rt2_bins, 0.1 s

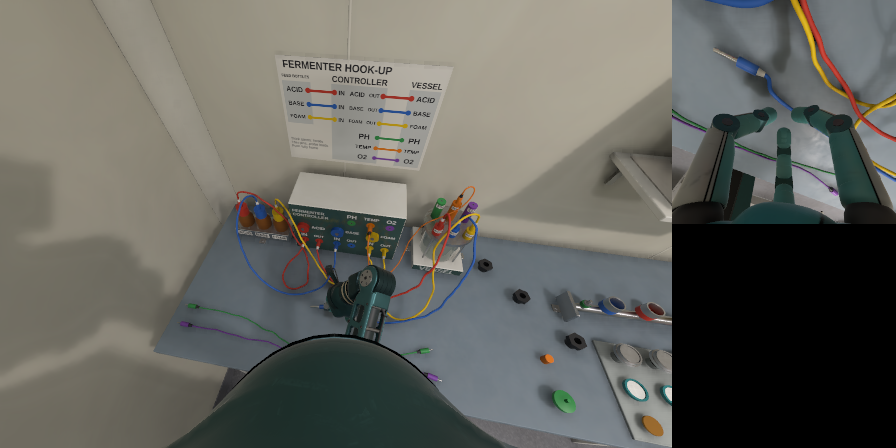R 364 -30 55, 4 -3 -100, -5 -100 2, 21, tips 0 -19 153, 16 9 153, -16 9 153. Base. Camera 105 -1 815, 61 -1 -79, -1 -100 0

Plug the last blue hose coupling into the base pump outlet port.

0 128 128 128 128 128 128 219 128 128 128 128 128 128 128 128 128 128 128 128
